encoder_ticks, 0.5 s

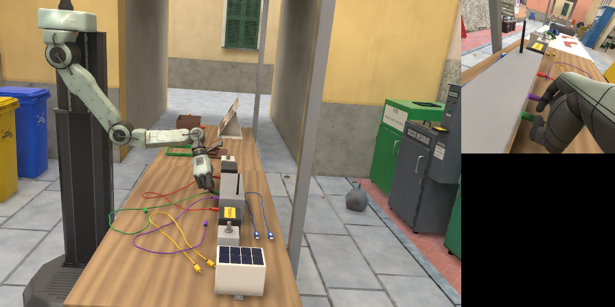R joints -91 31 66 -40 -83 102, 209 671 55, 5 34 -94, 100 -9 2, 2, tips 21 40 128, 24 68 131, 8 54 75, -14 51 67. Torso joints 690. Base. Camera 1723 695 697, -96 3 -29, 1 100 7
1018,2400,2804,1592,1101,3212,2,21,40,128,24,68,131,8,54,75,-14,51,67,690,0,0,2048

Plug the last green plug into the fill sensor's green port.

1126,2232,3099,1748,1188,2818,10,22,36,128,23,77,130,8,53,88,-14,48,78,690,0,0,2048
